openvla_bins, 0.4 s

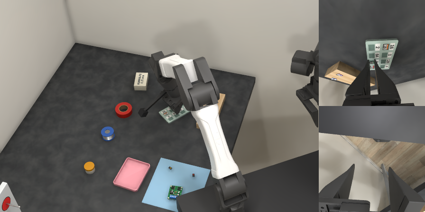R 524 43 1649, 14 72 68, -94 31 -13, 75. L 57 18 1848, 36 42 83, -62 -55 55, 11. Camera 2192, -7 -67 -74

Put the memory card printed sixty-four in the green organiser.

128 128 128 128 128 128 255 127 128 129 133 136 133 33
